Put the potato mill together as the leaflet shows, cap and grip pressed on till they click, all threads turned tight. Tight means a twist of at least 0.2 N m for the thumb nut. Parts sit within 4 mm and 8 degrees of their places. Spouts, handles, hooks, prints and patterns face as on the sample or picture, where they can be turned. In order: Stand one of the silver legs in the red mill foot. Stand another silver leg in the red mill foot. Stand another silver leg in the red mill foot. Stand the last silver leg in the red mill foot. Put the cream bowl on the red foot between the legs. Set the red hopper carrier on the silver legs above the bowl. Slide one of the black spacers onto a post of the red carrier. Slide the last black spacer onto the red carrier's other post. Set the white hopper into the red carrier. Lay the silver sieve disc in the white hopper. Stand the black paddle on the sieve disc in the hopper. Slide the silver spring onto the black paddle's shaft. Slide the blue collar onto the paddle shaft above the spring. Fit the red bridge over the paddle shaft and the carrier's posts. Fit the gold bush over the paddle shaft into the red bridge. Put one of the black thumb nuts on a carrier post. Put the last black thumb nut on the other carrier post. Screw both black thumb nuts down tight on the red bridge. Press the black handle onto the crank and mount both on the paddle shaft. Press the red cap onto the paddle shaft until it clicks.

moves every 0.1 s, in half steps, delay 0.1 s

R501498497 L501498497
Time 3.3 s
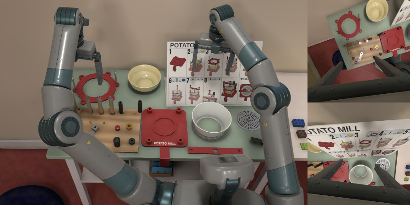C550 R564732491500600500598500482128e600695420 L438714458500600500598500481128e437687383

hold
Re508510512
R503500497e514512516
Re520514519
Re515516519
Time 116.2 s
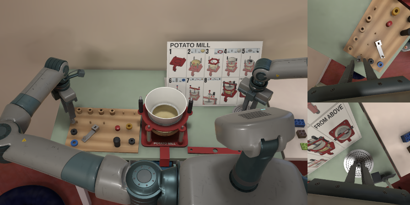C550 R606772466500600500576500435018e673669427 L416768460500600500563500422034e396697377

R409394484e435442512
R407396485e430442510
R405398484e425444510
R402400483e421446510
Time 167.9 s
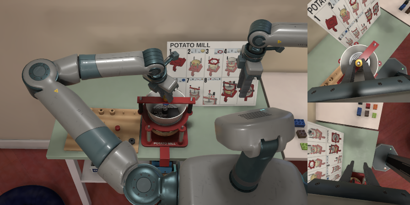C550 R587721451500600500499500400038e664639417 L518735455522594526576500435025e422669414

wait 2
L502502499
L502498499
L502496499
hold
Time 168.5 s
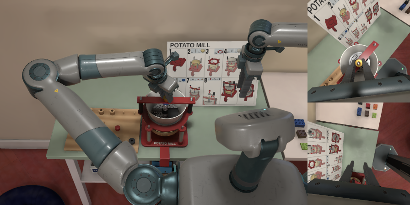C550 R587721451500600500499500400038e664639417 L518735455522594526576500435025e422669414

L501498497
L501502497
hold
hold
hold
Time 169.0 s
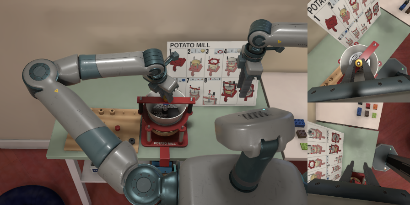C550 R587721451500600500499500400038e664639417 L518735455522594526576500435025e422669414

hold
L501500497
L501496497
hold
hold
L501500497
L501502497
L501504497
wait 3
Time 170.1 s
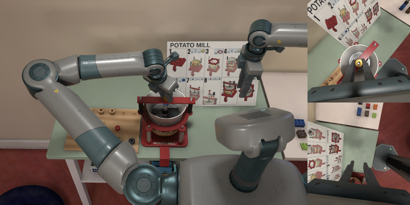C550 R587721451500600500499500400038e664639417 L518735455522594526576500435025e422670414

L501500497
L501496497
hold
hold
L501500497
L501502497
L501504497
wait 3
L499500498
L500496500
hold
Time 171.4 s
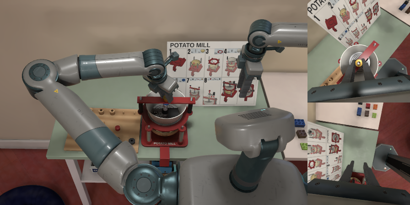C550 R587721451500600500499500400038e664639417 L518735455522594526576500435025e422670414

hold
L501500497
L503502497
L503504497
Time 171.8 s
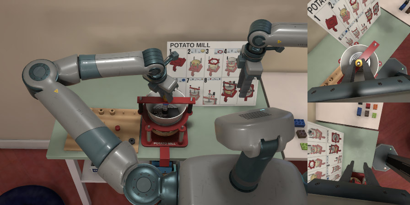C550 R587721451500600500499500400038e664639417 L518735456522594526576500435025e422670414

hold
hold
L501498497
hold
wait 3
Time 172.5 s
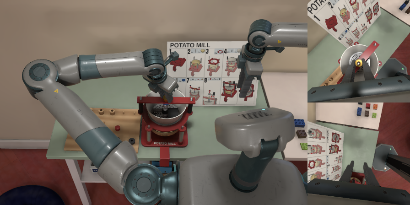C550 R587721451500600500499500400038e664639417 L518735455522594526576500435025e422670414

hold
hold
L504494498
L505492498
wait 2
L503500497
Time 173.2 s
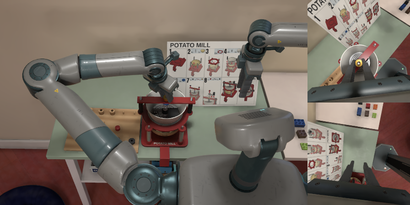C550 R587721451500600500499500400038e664639417 L518735455522594526576500435025e422669414

L503502497
L503506497
L503506497
hold
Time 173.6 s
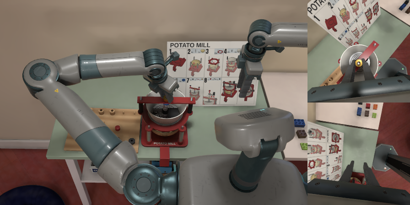C550 R587721451500600500499500400038e664639417 L518735455522594526576500435025e422669414

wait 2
L502500499
L502498499
L502496499
hold
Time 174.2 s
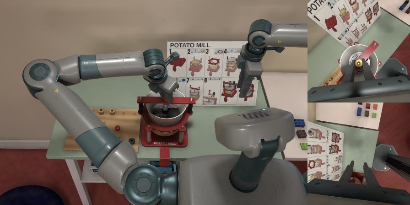C550 R587721451500600500499500400038e664639417 L518735455522594526576500435025e422670414

L502498499
L502502499
hold
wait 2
L501502497
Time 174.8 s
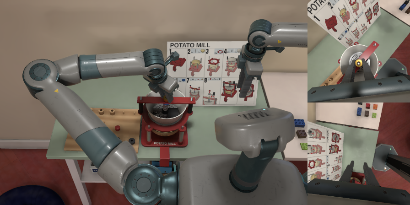C550 R587721451500600500499500400038e664639417 L518735455522594526576500435025e422670414

L500500496
L500496496
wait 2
L500500496
L501504497
hold
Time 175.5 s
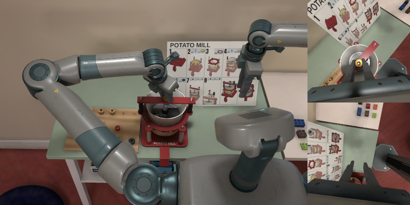C550 R587721451500600500499500400038e664639417 L518735455522594526576500435025e422670414

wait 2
L499500498
L499498498
L499496498
hold
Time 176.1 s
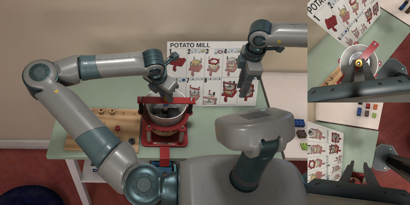C550 R587721451500600500499500400038e664639417 L518735455522594526576500434025e422670414

L501498497
L501502497
L501504497
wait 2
L502502499
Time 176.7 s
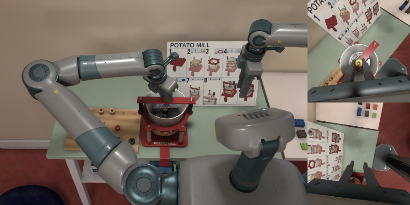C550 R587721451500600500499500400038e664639417 L518735455522594526576500435025e421670414

L503500501
L503496501
hold
hold
L502500499
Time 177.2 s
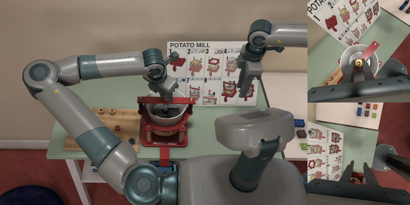C550 R587721451500600500499500400038e664639417 L518735456522594526576500435025e422670414

L502504499
hold
hold
hold
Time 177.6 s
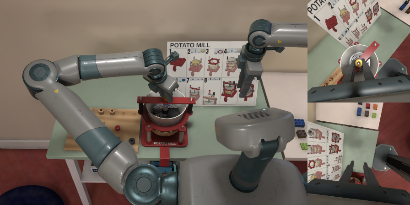C550 R587721451500600500499500400038e664639417 L518735456522594526576500435025e422670414

L501500497
L500498496
L499496494
hold
L500498496
L501502497
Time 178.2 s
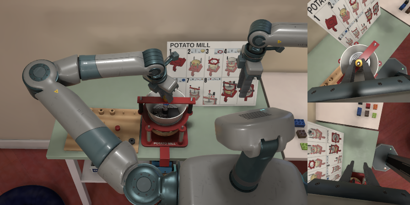C550 R587721451500600500499500400038e664639417 L518735455522594526576500435025e422670414

L502504499
hold
hold
L501498497
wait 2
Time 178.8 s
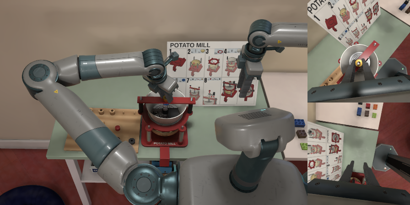C550 R587721451500600500499500400038e664639417 L518735455522594526576500435025e422670414

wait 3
L502496499
L504494498
L506492499
hold
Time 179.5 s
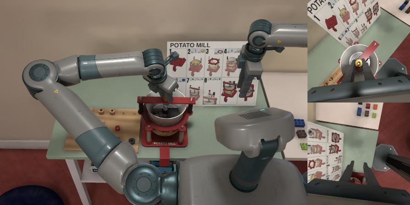C550 R587721451500600500499500400038e664639417 L518735455522594526576500435025e422670414

hold
L503500497
L503504497
L503506497
L502506499
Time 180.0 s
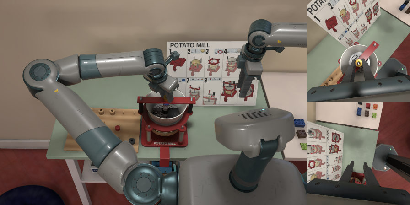C550 R587721451500600500499500400038e664639417 L518735455522594526576500435025e422670414

hold
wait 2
L502498499
hold
hold
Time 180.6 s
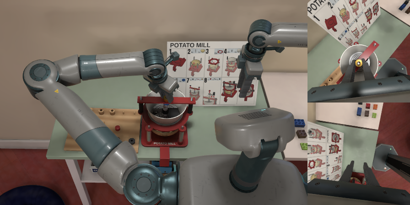C550 R587721451500600500499500400038e664639417 L518735455522594526576500435025e422670415

hold
L501498497
hold
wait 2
L501498497500500500517
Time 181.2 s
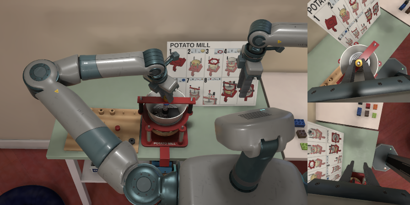C550 R587721451500600500499500400038e664639417 L518735455522594526576500435025e422670414

hold
hold
hold
L502496499
L502480499
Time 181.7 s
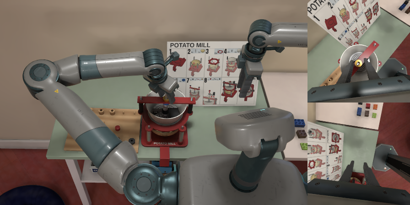C550 R587721451500600500499500400038e664639417 L518735455522594526576500435042e422670414

L501458497
L497424493
L488400488499500503500
L470396478495500504500
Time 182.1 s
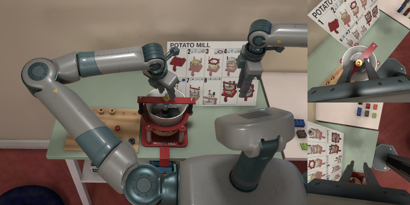C550 R587721451500600500499500400038e664639417 L518728455522594526576500435042e422668413

L452412467491502509500e485462463
L431456455486502513500
L414502447482504517500
L408550443478504519500
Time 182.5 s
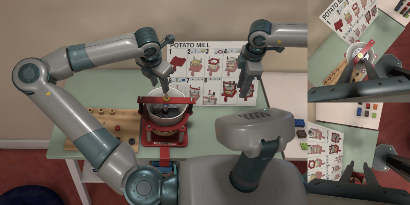C550 R587721451500600500499500400038e664639417 L509715450518596521575500434042e419662407

L411582444478504519500
L421602448480502518500
L431614455482502517500e470550483
L440620461484502514500
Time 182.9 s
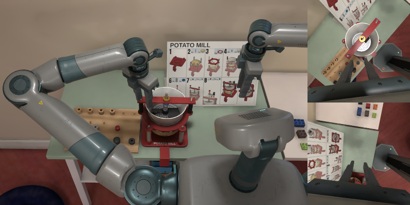C550 R587721451500600500499500400038e664639417 L495729441508599509574500432042e413668402

L449624466488502512500
L458628471493502508500
L465630476494502507500
L474632481e488558497
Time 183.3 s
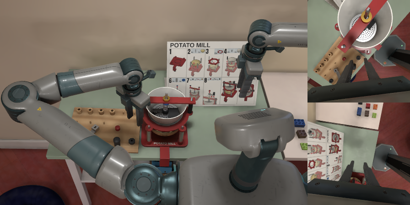C550 R587721451500600500499500400038e664639417 L486750436502600502573500432042e408678400

L480626485
L489606490
L495582494
L498548496
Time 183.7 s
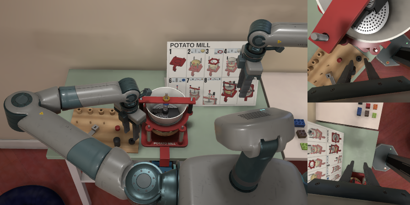C550 R587721451500600500499500400038e664639417 L482771434500600500573500431042e406688399

L501522497
hold
hold
hold
L501512497
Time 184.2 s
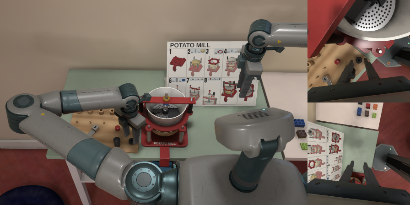C550 R587721451500600500499500400038e664639417 L482775434500600501573500431042e406691399

L501526497
L501534497498500501500
L502532499
L502522499
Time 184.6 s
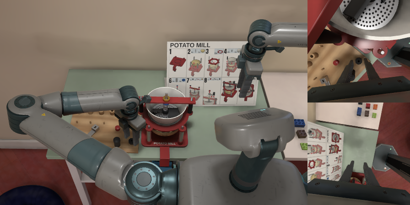C550 R587721451500600500499500400038e664639417 L482779434500600500573500431042e406692400

hold
hold
L501498497501500502473
hold
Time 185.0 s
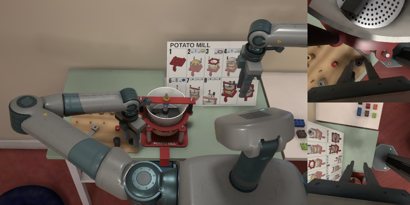C550 R587721451500600500499500400038e664639417 L482782434500600500573500431042e407694401

hold
hold
hold
hold
L504476498
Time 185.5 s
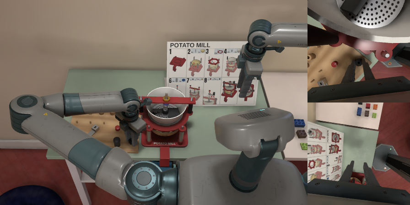C550 R587721451500600500499500400038e664639417 L482782434499600500573500431026e407694401

L504452498
L506416499e497458493
L510390498e499446494
L521372497500500500500e504438500
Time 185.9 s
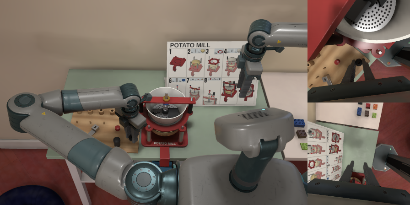C550 R587721451500600500499500400038e664639417 L483773434500600500573500431026e407691400

L531366495e517436512
L545366497e527430525
L556370498e542426538
L572376502e553422548
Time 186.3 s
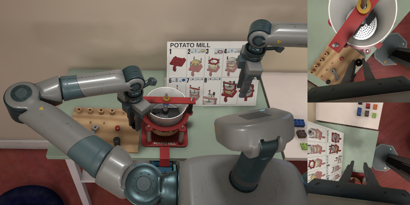C550 R587721451500600500499500400038e664639417 L488751434500600501573501431026e409680401

L583386504e566422558
L597400510e581422566
L609412516e592426570
L619428525e605434575
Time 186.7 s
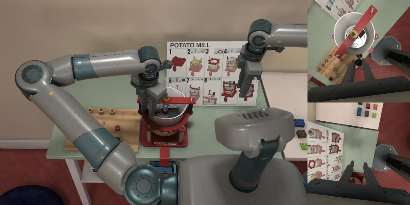C550 R587721451500600500499500400038e664639417 L501733435499600500573501431026e419667410

L624444536e612444576
L626464545e619458577
L626480554e620474575
L621500563e618490571
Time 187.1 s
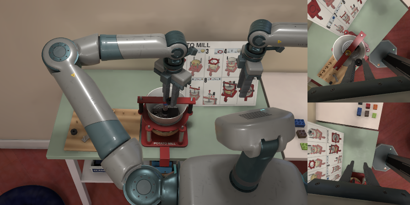C550 R587721451500600500499500400038e664639417 L522724442499600500573500431026e437656422

L610516566e609504565
L586530558
L557536542
L531528523
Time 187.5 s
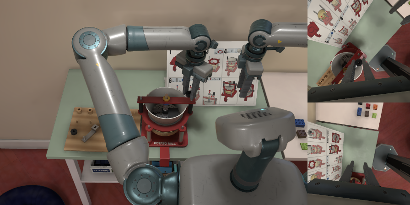C550 R587721451500600500499500400038e664639417 L540727452499600499573500431026e456655433

hold
hold
L499500498
hold
hold
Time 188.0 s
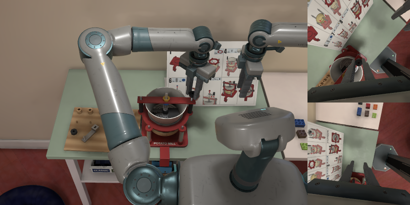C550 R587721451500600500499500400038e664639417 L542730454500600500573500431026e460657436

hold
hold
L497498499
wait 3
L499500498
